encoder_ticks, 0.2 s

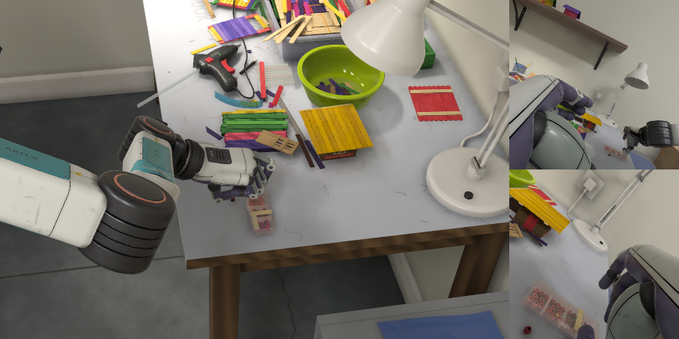R joints 50 55 -81 93 3 -75 109, 559 -400 59, 24 -25 -94, 66 -66 35, 25, tips 16 18 106, 16 79 105, 7 36 87, -9 31 78, -18 32 70. L joints 16 60 -48 116 -6 19 118, 392 64 221, -12 -96 -25, -92 20 -33, 93, tips 15 10 122, 21 -103 119, 4 -105 123, -13 -106 119, -28 -102 98. Torso joints 433. Camera -283 -944 1097, 60 38 -70, 57 -82 4
2619,2672,1129,3101,2080,1198,3288,25,16,18,106,16,79,105,7,36,87,-9,31,78,-18,32,70,2228,2725,1504,3367,1979,2267,3394,93,15,10,122,21,-103,119,4,-105,123,-13,-106,119,-28,-102,98,433

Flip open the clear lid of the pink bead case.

2624,2663,1140,3056,2135,1249,3259,25,16,17,106,16,78,105,6,37,87,-9,31,78,-18,33,71,2228,2725,1503,3367,1979,2267,3395,93,15,10,122,21,-103,119,4,-105,123,-13,-106,119,-28,-102,98,433
